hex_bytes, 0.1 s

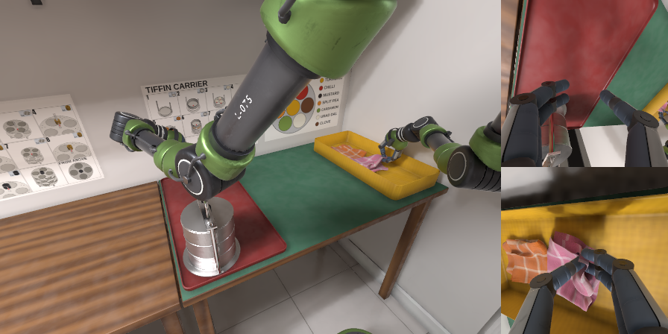R 588 514 930, 2 93 37, 47 32 -82, 0, tips 0 -6 144, 12 4 146, -12 4 146. L -222 397 683, 34 93 16, 66 -35 66, 45, tips 0 32 146, 12 -30 147, -12 -30 147. Base. Camera 570, -2 50 87, 100 4 0

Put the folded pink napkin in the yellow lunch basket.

7F181481886C7ED837FFF800800800800800800800800800800800800800800800A41800800800800800800800800800800800800
